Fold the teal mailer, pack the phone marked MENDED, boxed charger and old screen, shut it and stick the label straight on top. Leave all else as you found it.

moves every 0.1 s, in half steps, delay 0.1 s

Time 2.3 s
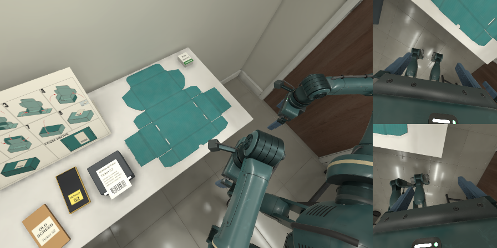C566 R611652334500600499552501585110e686598337 L549633278501600500552499585110e525597208

hold
R500496500 L500496500
R500484500e500484500 L500484500e500484500
R500468500e500466500 L500468500e500468500
R500454500e500456500 L500454500e500456500
R500446500e499452498 L500446500e503452501
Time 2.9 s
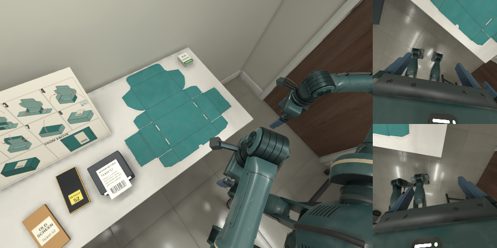C566 R611647334500600499552500585110e686594337 L549628278501600500552499585110e525593208

R500454500e500456500 L500454500e503456501
R500458500e500458500 L500458500e500458500
R500458500e500458500 L500458500e500458500
R500458500e500458500 L500458500e500458500
R500460500e500458500 L500460500e500458500
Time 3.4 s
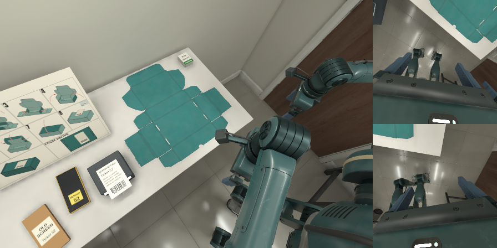C566 R611634334500600499552501585110e686582337 L549616278501600500552499585110e526581208

R500458500e500458500 L500458500e500458500
R500462500e500460500 L500462500e500460500
R500472500e499468503 L500472500e497466499
Re499482503
hold
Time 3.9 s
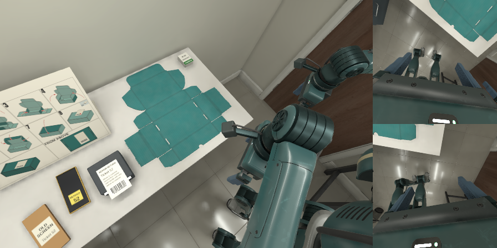C566 R611625334500600499552500585110e686572337 L549606278501600500552499585110e526571208

hold
L500498500
hold
B501500499
B507501492
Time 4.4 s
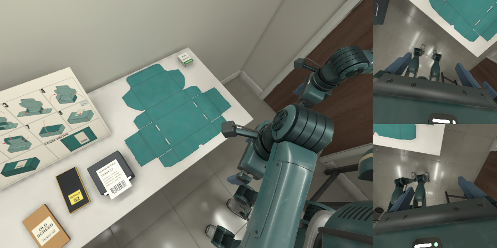C566 R611626334500600499552501585110e686571337 L549607278501600500552499585110e525570208

B520502479
B535504463
B547504450
B556505441
B561505436
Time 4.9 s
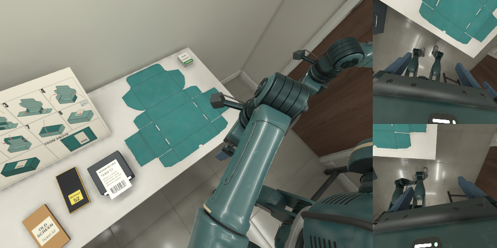C566 R611625343500600500562500578110e686571337 L543607294501600500562499579110e513570224

B562505434
B559504436
B553504443
B543503454
B530503468
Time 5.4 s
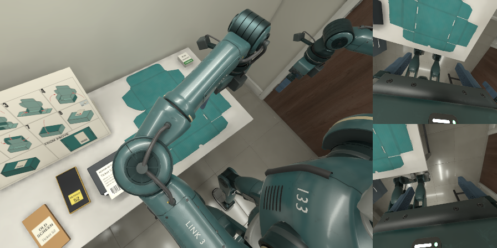C566 R613626360500600499578501563110e686571337 L536607328501600500578500563110e492570267

B515501483
hold
hold
hold
hold
